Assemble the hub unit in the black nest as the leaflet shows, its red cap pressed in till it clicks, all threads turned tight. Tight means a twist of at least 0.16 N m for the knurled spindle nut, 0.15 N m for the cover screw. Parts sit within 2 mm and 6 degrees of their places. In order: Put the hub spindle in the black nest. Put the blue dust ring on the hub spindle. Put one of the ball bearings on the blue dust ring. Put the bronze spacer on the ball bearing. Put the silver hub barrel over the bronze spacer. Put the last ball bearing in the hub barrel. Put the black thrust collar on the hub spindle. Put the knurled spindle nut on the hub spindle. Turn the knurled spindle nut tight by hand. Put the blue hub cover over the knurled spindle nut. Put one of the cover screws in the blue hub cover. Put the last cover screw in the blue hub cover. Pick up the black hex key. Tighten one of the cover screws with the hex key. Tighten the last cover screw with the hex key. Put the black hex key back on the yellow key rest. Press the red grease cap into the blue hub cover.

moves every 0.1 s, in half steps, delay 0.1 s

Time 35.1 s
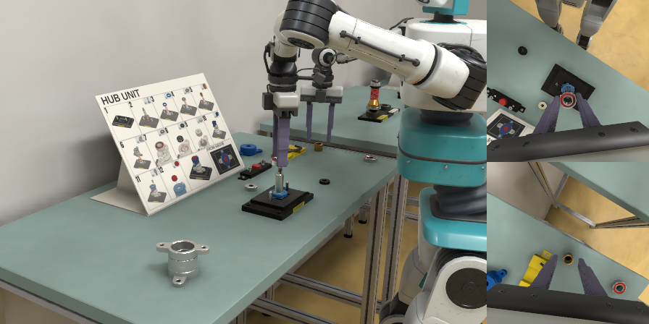C518 R559627690500600500598500480052e630543707 L520608573500600500515500401041e525520501

R502526498502500500500 L504514501
R502530498 L502532500
R500526498 L500548500
R500516500 L500558500
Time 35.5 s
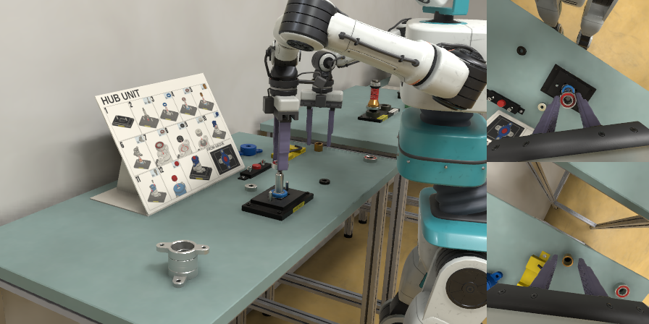C518 R559632689500600500598500480052e629544707 L520613574500600500515500401041e524523503

L500558500
L500548500e494518511
L500534500
L500516500
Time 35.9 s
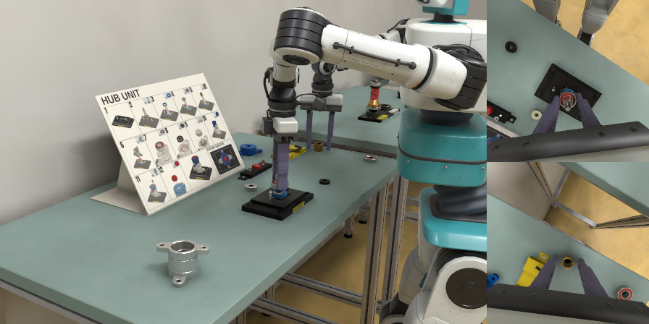C518 R559633690500600500598500480052e629544707 L520625574500600500515500401041e522528505

hold
hold
R500500500500500500460 L500500500500500500539
R500500500500500500460
R500500500500500500460
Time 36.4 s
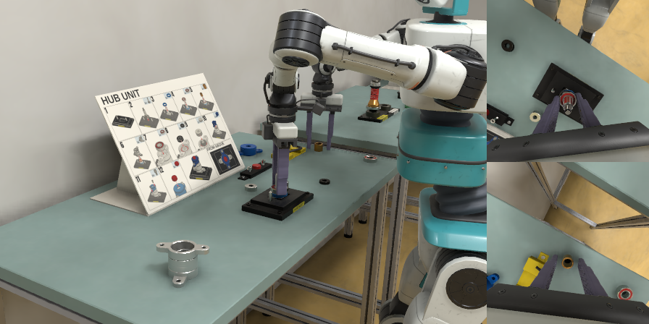C518 R559633690500600500598500480052e629544707 L520626574500600500515500401041e522528505

R500500500500500500460
R500500500500500500473
hold
hold
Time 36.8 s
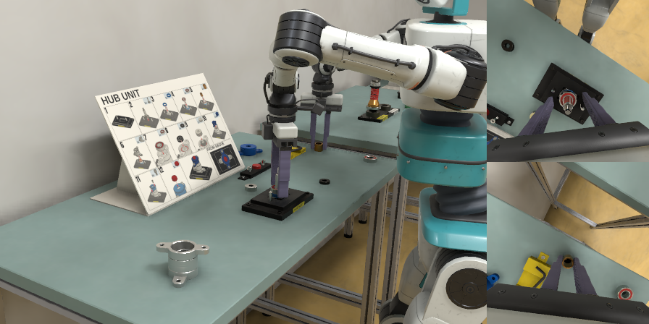C518 R559633690500600500598500480027e629544707 L520626574500600500515500401080e522528505

hold
R497492495 L500490500
R495480483 L500468500
R488464460 L500442500
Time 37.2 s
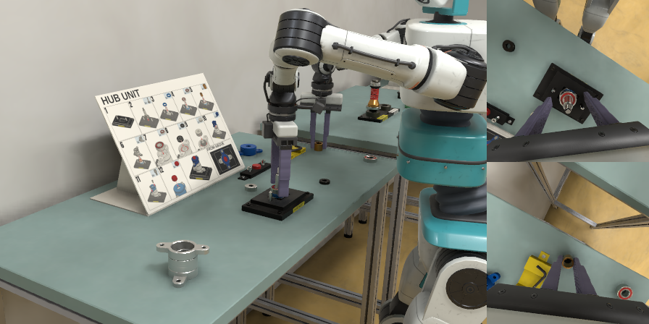C518 R559631688500600500598500480027e628544707 L520623574500600500515500401080e522526504

R478450431 L500420498
R470444410 L487426474
R466448399 L462456434e519482433
R464454393 L446482403500502498500e524498414
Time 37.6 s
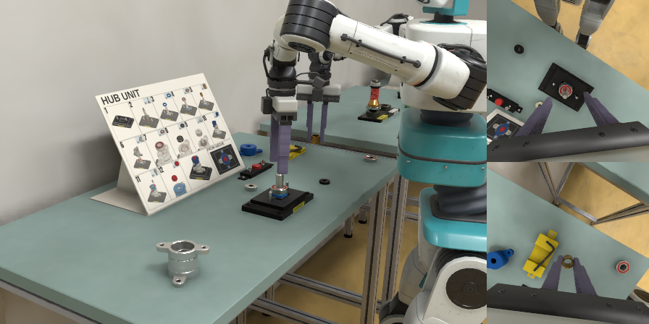C518 R552620670500600501598500480027e616538706 L516609567500600501515501401080e526520495

R466460391 L440494392e527510409
R466464389 L439500390498502500500e530518415
R463466387 L437502390498504500500e532518424
R463470387 L437504390e531522433
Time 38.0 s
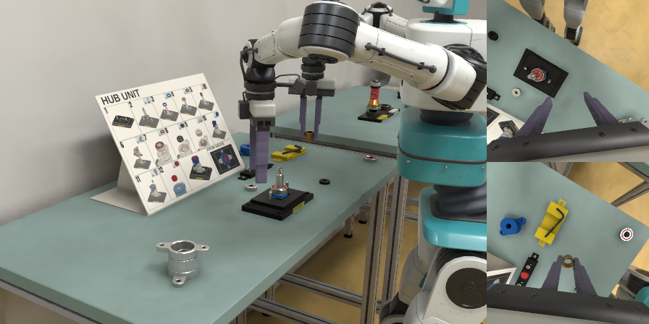C518 R544612645500600501598500480027e595530698 L503608543500600501512501401080e532524476

R463474387 L437506390498502500500e531520441
R463478387 L439510390e529520451
R463480387 L440512392498502502500e525520460
R463482385 L440514392498504502500e522518467
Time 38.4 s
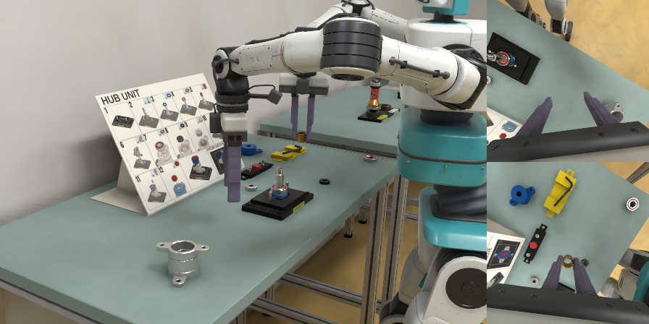C518 R536607620501600501598500480027e574524682 L489610519500600501511501401080e539529464

R463486385 L440518392
R463490385 L440524394498502500500
R463492385 L440528396498502500500
R463496385 L450528412
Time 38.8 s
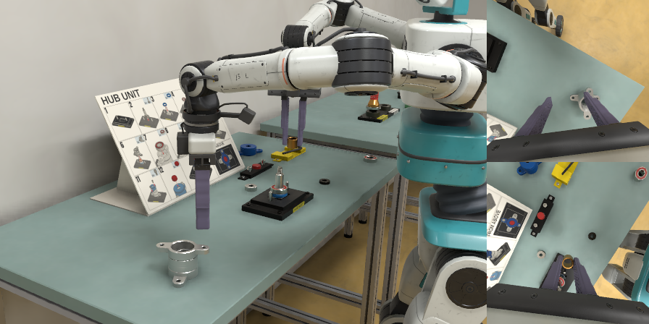C518 R527604595501600501598500480027e559523660 L475615495501600500509500400080e540534461

R463502387 L465522438
R468510409 L479514467498502502500e495502505
R478516441 L492506489
R488514470
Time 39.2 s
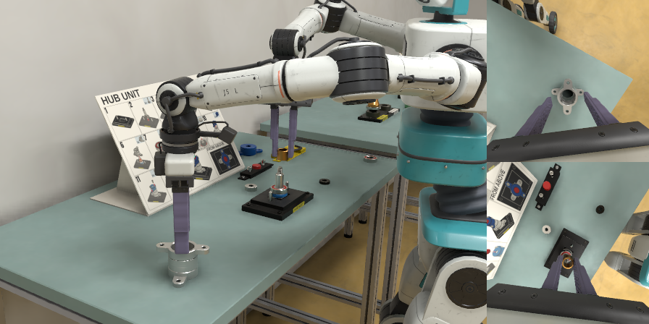C518 R521606575501600501598499480027e552526641 L470619486500600500508500400080e539535461

R494506491 L498498502
hold
hold
L500500500
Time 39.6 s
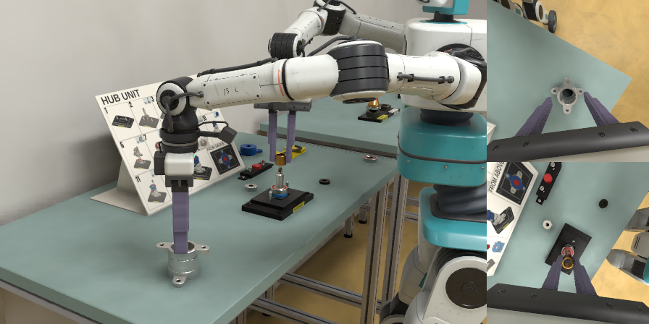C518 R520607573500600500598500480027e552527640 L470619486500600500508500400080e539535461

hold
R500502500 L500504500
R498508502 L502520502
R498520502 L504538501
R498544502e495518497 L502544500502498500500
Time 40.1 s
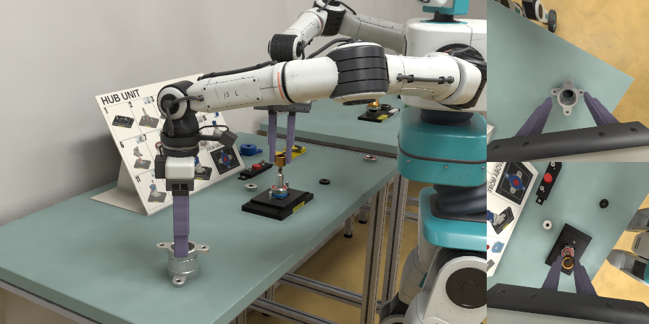C518 R520609574500600500598500480027e552528640 L471623486500600500508500400080e539537461

R500562500e495524495 L500538500
R500558500 L500522500
R500544500
R500524500 L500500502
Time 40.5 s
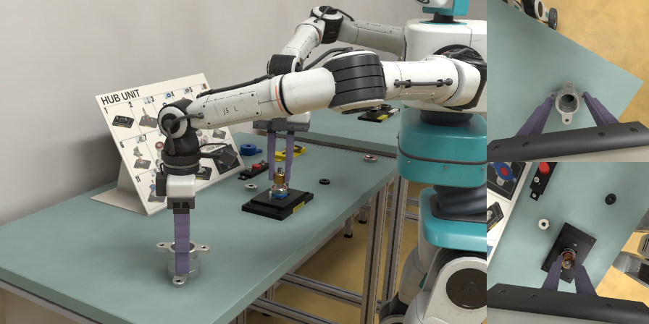C518 R520621574500600500598500480027e551533639 L471628486500600501509501400080e538539462

hold
L500500500
hold
R500502500500500500539 L500500500500500500460
L500500500500500500460
L500500500500500500460
hold
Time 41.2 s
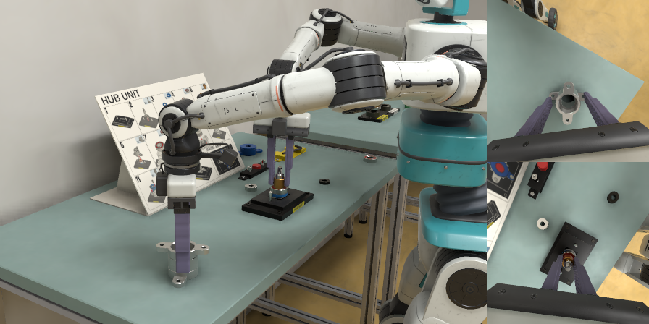C518 R520622574500600500598500480030e550534639 L471628486500600501509501400080e539539462

L500500500500500500460
L500500500500500500460
R500496500 L500498500500500500490
R500478500 L504486507500502500490
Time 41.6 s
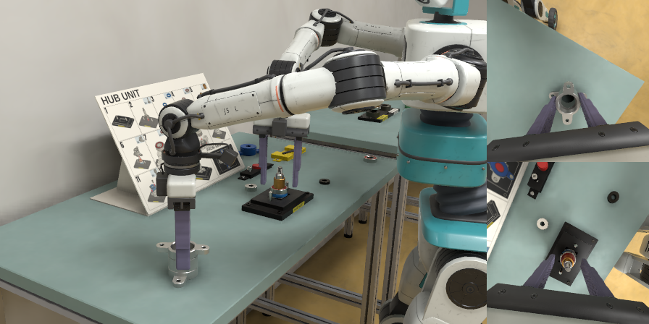C518 R520622574500600500598500480066e550534639 L471628486500600501509501400055e539539462

R502458502 L510470520500504500490
R511446514498498500500 L523452544500506500500e509476494
R525446532498496500500 L535440564500508500500e509468496
R548468558496488501500 L544440579500512500500e508468498
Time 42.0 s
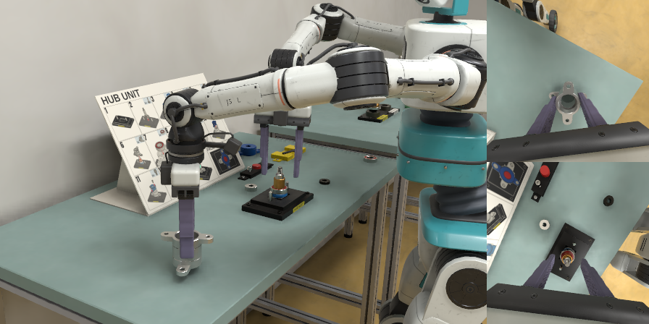C518 R522613576500600500598500481066e553527644 L474621493500600500505500400055e540535460

R567494582492482500500 L550446588500514500500
R576506593490476500500 L553452591500516498500
R578510597489472498500 L551456594500516498500
R580510596489472498500 L552462596502516498500e485472527
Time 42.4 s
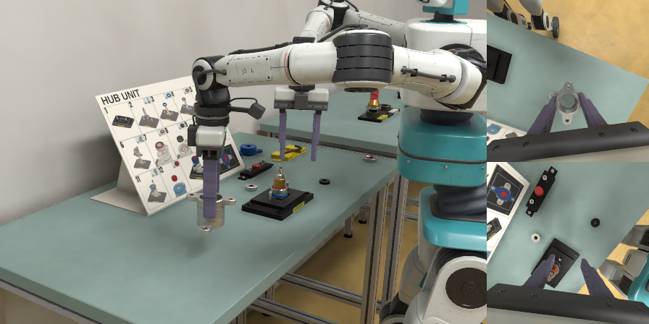C518 R536611593499600493600501496066e563526670 L486610512500600500494500400055e540529463

R582512596487472496500 L554468597502516498500e482468534
R582514594487470496500 L554470599502516500500
R582518596489470496500e614528593 L554474599500516500500
R582520596491470496500 L554478597500516500500
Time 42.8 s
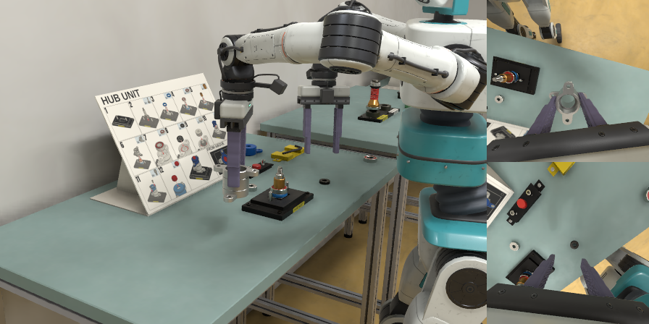C518 R554613614502599483598501518066e587532695 L497603534500600500482500402055e535523472

R582518596491470494500 L554482597502514500500
R583522598491470494500 L556486599502514498500e474478566
R582524596491470494500 L557490601502516498500e474476576
R582528596490470492500 L554496599502514500500e477482580
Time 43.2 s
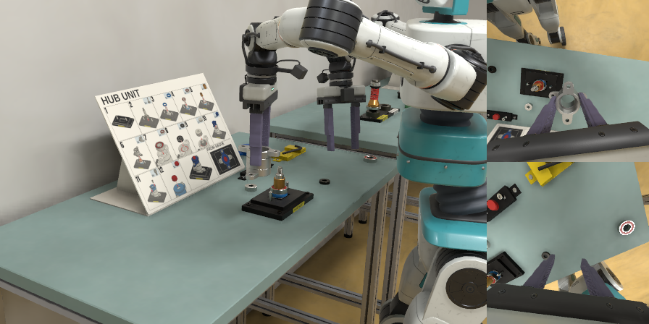C518 R572618635509597476592501539066e620542706 L510599556500600500471500404055e529518487

R582532596490472492500 L551504590500512500500e481490577
R580536594492474491500 L535512564500508500500e485500558
R575538589495476493500 L520514539502504500500e492502530
R558534568497484495500 L509510515
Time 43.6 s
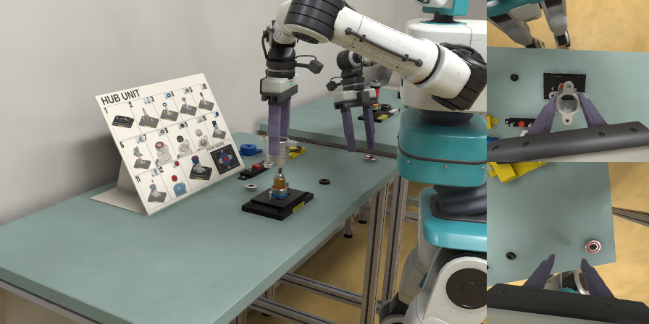C518 R590625655518594471582501557066e648549704 L519601573500600500463500407055e526517500

R540526545499490496500
R519514525
R506506509
R500502502502500498500
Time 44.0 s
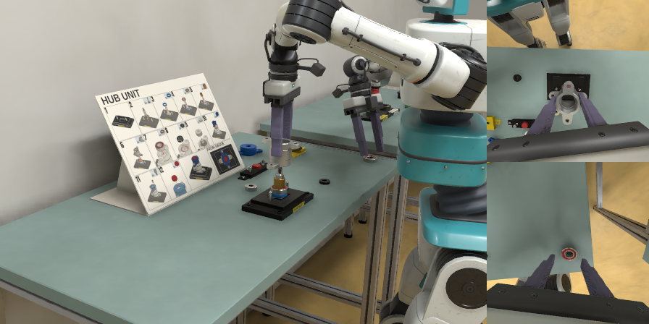C518 R597629663522593471578501562066e653550702 L520602574500600500463500407055e526517500

hold
hold
R500506500 L500508500
R500512500 L502520498
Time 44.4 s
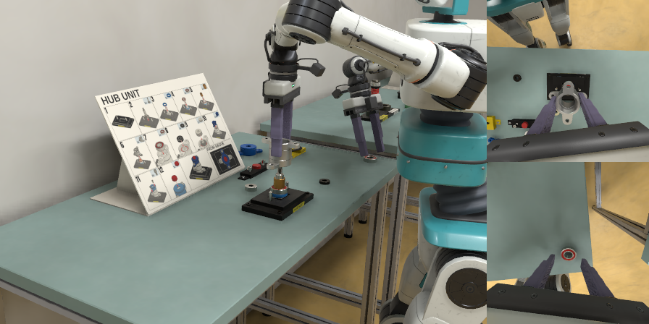C518 R597629663522593472578500562066e652550702 L520602574500600500463500407055e526518500

R500516500 L502542498
R500514500 L500560500
R500508500 L500562502
L500552500
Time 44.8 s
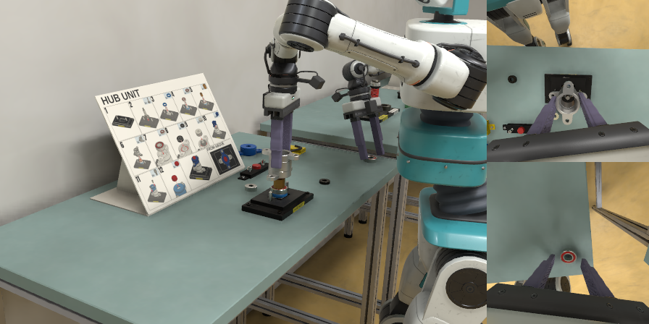C518 R597632663523593472578500562066e651550703 L520613573501600500463500407055e523523502

L500540498e495514507
L500530500
L500514500
hold
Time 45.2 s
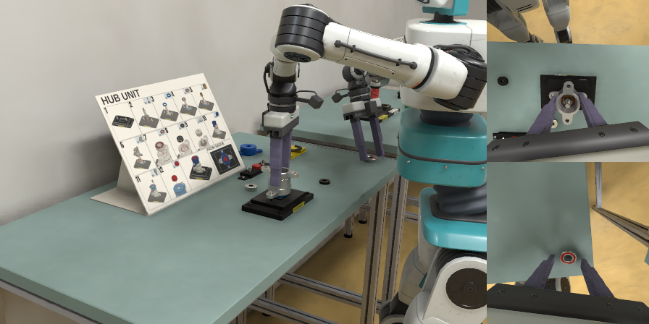C518 R597632663522593472578500562066e652550703 L520621573500600500463500407055e523526503

L500500500
hold
R500500500500500500460 L500500500500498500510
R500500500500500500460
R500500500500500500460
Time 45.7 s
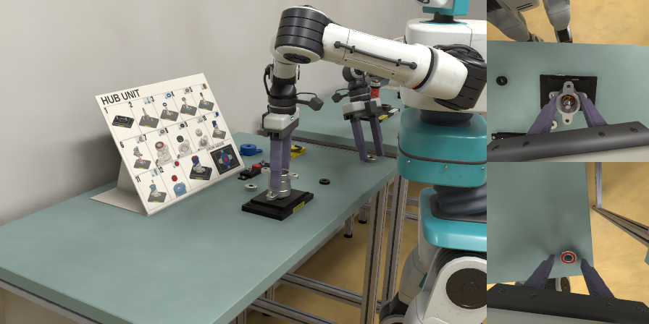C518 R597632663522593472578500562066e652550703 L520621573500600500464501407055e523526503

hold
R500500500500500500460
R500500500500500500460
R500498498500500500490 L500498500
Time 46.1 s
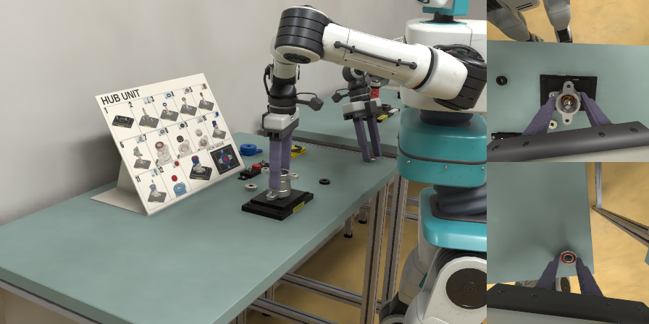C518 R597632663522593472578500562041e652550703 L520621573500600500464500407065e523526503

R494488491500500500490 L500482500
R484472481500500500490 L500464498
R465456458 L493448485
R449446437500500500500 L484442469
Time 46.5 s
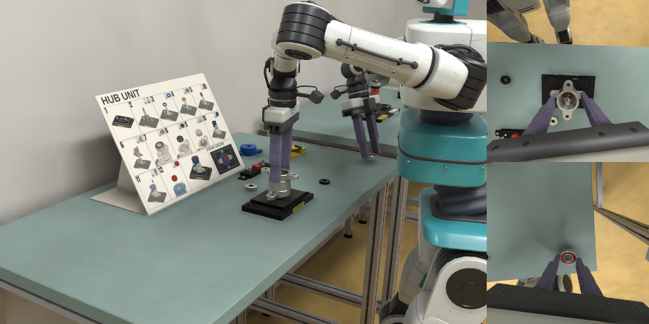C518 R593627658522593472579500562041e646549704 L520614572500600500464500407065e524523500

R438446425 L469454439500496500500e520480439
R433450418 L458470411500494500500e527490419
R430456414e373458499 L451480398500492500500e531502412
R429460412 L449484396498492500500e533510418
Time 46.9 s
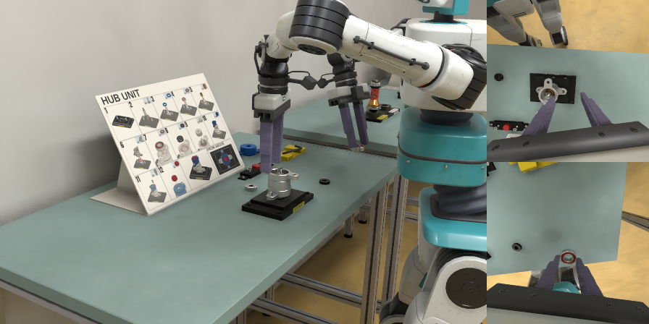C518 R579616641523594473578499562041e620541706 L511606555500600501468501405065e529521483

R427464411 L448486394498492500500e534512426
R427470411 L449492396498492500500e535516432
R425474411 L449500398498492500500e533518442
R425476409 L454506403498492500500e531518451
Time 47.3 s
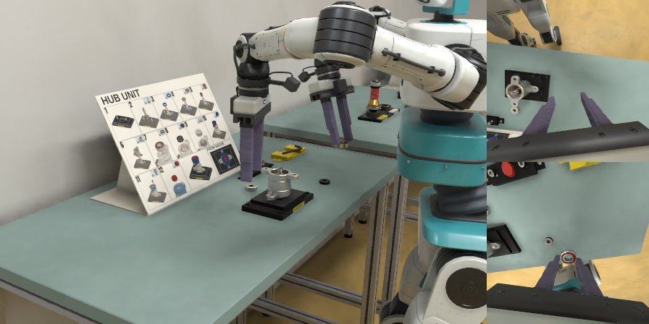C518 R563609621523593473578499562041e593533698 L499604532500600500473500404065e537525468

R425478409 L466510429
R425480409 L479512455498498500500
R423484409 L489508478
R421488410
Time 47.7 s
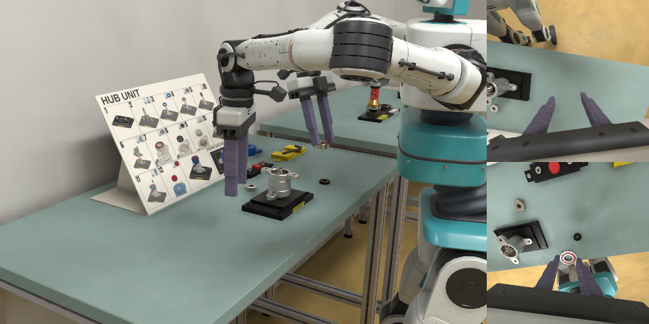C518 R546604601523593473578499562041e571530681 L494606521500600500476500403065e540527462

R422492407e431498410
R423494409e441498408
R423500411e448504404
R428506416
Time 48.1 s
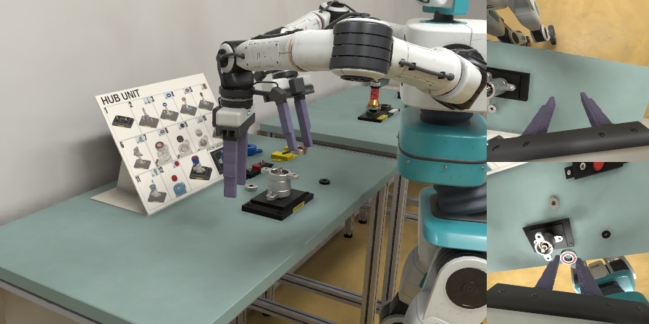C518 R530603581523593472578499562041e557530660 L494606521500600500476500403065e540527463

R445514440
R465516466
R484512489
R494504499
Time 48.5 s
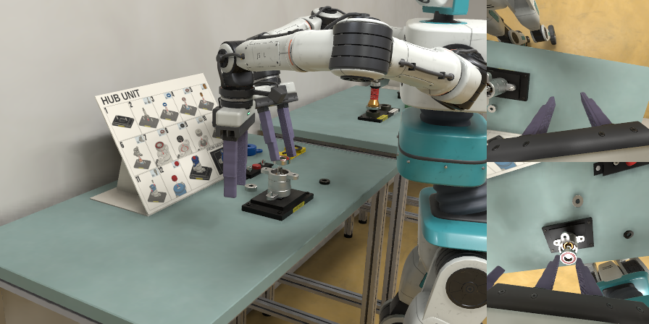C518 R522606571523593472578500562041e552533649 L494606521500600500476500403065e540527463

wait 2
R498500500
hold
R500504500
R498512502
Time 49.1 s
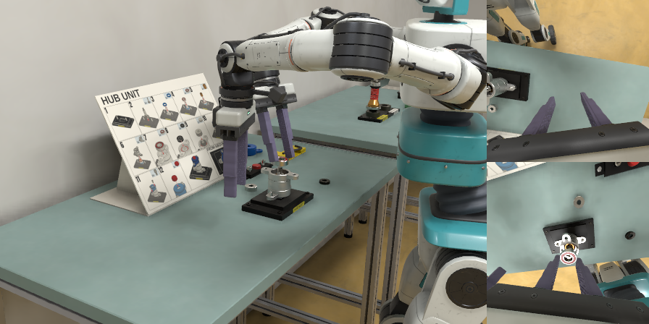C518 R521606572522593472579500562041e552534649 L494606521500600500476500403065e540527463

R498524502
R500532502
R500528500
R500514500
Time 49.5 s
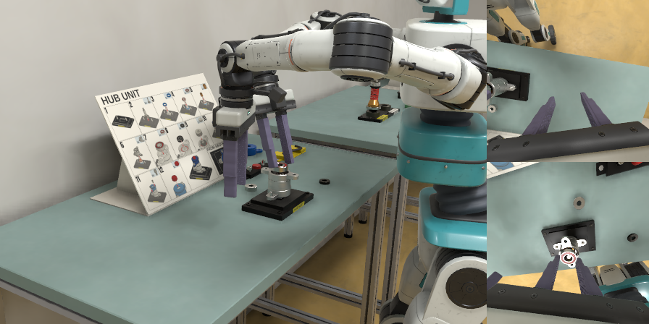C518 R521611572522593472579500562041e552537649 L494606521500600500476500403065e540527463

hold
hold
hold
R500500500500500500513
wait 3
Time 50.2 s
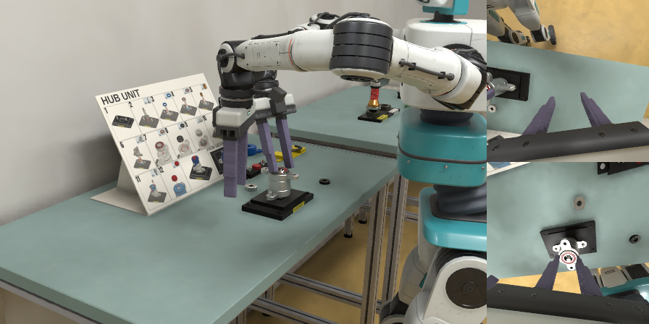C518 R521612572522593472579500562041e552537649 L494606521500600500476500403065e540527463

hold
hold
R501490504
R504474507
